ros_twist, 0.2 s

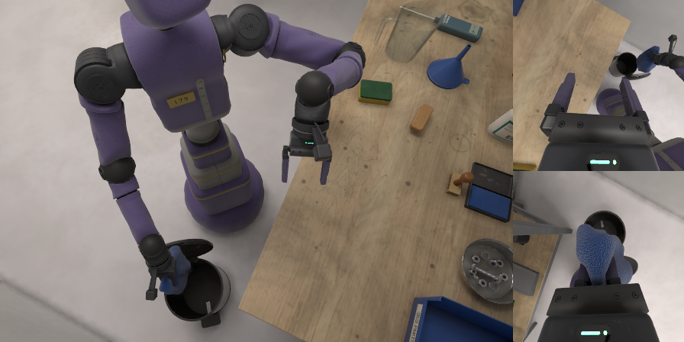R 420 -252 728, 48 -10 -87, -22 -98 0, 16. L 377 159 1129, 61 -28 -74, -42 -91 0, 68. Camera 548 -5 1723, -34 12 -93, 36 93 -1

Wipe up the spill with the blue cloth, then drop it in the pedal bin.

right_twist: {linear: {x: 0.004, y: -0.001, z: -0.002}, angular: {x: 0.00, y: 0.00, z: 0.00}}
right_gripper: {position: 0.009}
left_twist: {linear: {x: -0.001, y: 0.001, z: 0.000}, angular: {x: 0.00, y: 0.00, z: 0.00}}
left_gripper: {position: 0.068}
